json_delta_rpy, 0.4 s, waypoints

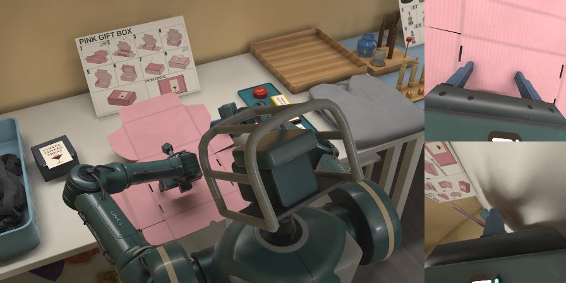R 758 -134 829, 58 69 -43, -52 -10 -85, 0. L 553 52 816, 58 1 -81, 2 -100 0, 90. Base. Camera -465 311 1823, 73 -27 -63, -38 -92 -4

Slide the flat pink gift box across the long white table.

{"right": {"position": {"x": -0.2, "y": 0.4, "z": -0.1}, "rotation": {"roll": 0.1, "pitch": 0.0, "yaw": -0.5}}, "left": {"position": {"x": 3.8, "y": 0.4, "z": -31.7}, "rotation": {"roll": -0.1, "pitch": -0.2, "yaw": -0.4}}, "base": {"forward": -0.2, "left": 0.3, "turn_left": 0.0}}
